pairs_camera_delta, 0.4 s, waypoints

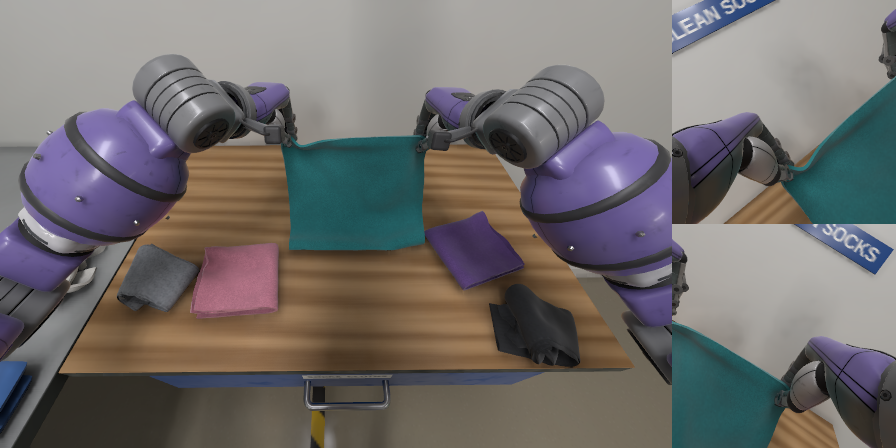R 146 -143 465, -11 28 95, -8 -96 28, 0, tips 14 39 125, 18 53 126, 4 52 126, -12 47 121. L -84 -155 478, 15 30 94, -21 94 -27, 0, tips 14 -40 125, 21 -52 126, 5 -49 124, -13 -47 121. Base. Head 0 50. Camera 1255, 0 -64 -77

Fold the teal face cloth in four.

R: position x=+2 y=-13 z=+42 rotation rx=+0.7 ry=+1.6 rz=+0.5 thumb thumb_x=+4 thumb_y=+28 thumb_z=-13 index index_x=+2 index_y=-18 index_z=-8 middle middle_x=+1 middle_y=-9 middle_z=-5 ring ring_x=+0 ring_y=+0 ring_z=+0 | L: position x=+3 y=-14 z=+42 rotation rx=+0.7 ry=-1.1 rz=-0.6 thumb thumb_x=+4 thumb_y=-29 thumb_z=-14 index index_x=-2 index_y=+20 index_z=-9 middle middle_x=+0 middle_y=+6 middle_z=-3 ring ring_x=+0 ring_y=+0 ring_z=+0 | base forward=+0 left=+0 turn_left=+0.0 | head pan=-0.1 tilt=-0.2
